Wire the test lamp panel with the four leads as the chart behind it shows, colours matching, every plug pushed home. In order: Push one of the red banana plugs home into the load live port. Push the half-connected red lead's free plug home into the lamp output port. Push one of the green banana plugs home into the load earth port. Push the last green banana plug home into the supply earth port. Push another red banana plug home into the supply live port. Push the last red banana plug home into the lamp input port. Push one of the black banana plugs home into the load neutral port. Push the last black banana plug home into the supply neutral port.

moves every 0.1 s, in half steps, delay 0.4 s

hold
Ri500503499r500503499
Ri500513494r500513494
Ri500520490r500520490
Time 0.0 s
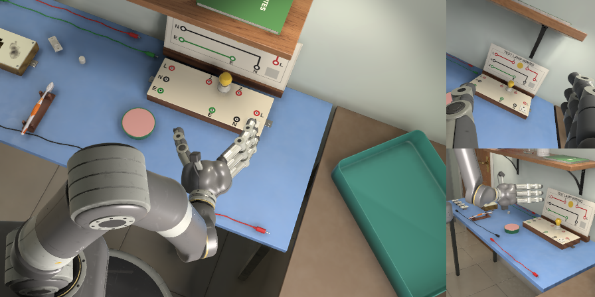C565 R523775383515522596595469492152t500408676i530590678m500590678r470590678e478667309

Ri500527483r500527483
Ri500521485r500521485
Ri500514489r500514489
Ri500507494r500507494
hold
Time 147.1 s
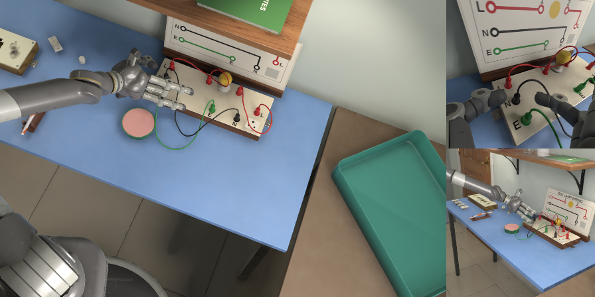C565 R486829459569548554565491425044t500465659i530624658m500533660r470624657e368758363

R461486448i500505496
R473492462
R487498481
Ri500503497
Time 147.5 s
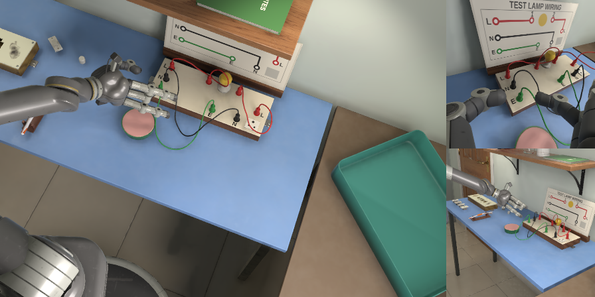C565 R474819446569548554565491425044t500465658i530621660m500533660r470624657e358747349

hold
hold
Ri500503497
hold
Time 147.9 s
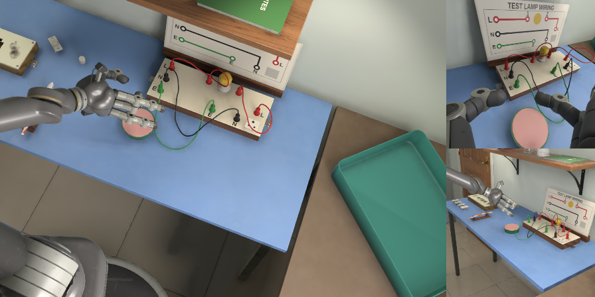C565 R468816437569548554565491425044t500465658i530623658m500533660r470624657e353742340

hold
hold
hold
hold
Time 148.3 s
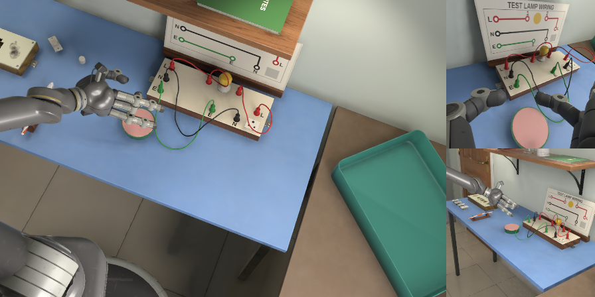C565 R468817438569548554565491424044t500465658i530622659m500533660r470624657e353741341

hold
hold
hold
hold
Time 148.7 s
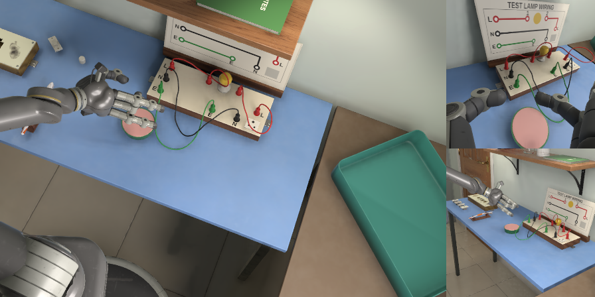C565 R468817438569548554565491424044t500465658i530622659m500533660r470624657e353741341

hold
hold
hold
hold
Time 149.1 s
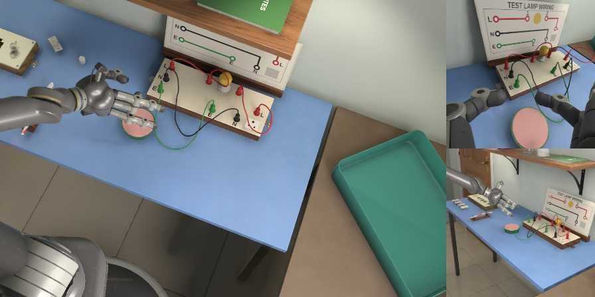C565 R468817438569548554565491424044t500465658i530622659m500533660r470624657e353741341

done
